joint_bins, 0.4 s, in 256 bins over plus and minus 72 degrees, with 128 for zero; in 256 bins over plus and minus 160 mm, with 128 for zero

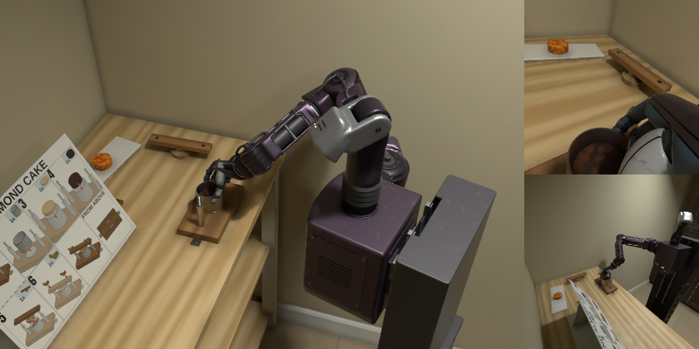R joints 94 54 -118 122 30 -64 139, 512 -163 934, 28 41 -87, 79 -62 -4, 41, tips 13 2 105, 13 75 105, 5 36 56, -8 33 51, -18 33 46. Torso joints 679. Base. Camera -231 751 2042, 40 -63 -67, -84 -54 -1

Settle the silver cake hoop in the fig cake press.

127 128 126 132 120 124 133 83 128 128 128 128 128 128 128 128 127 128 129 126 128 129 126 129 128 128 128
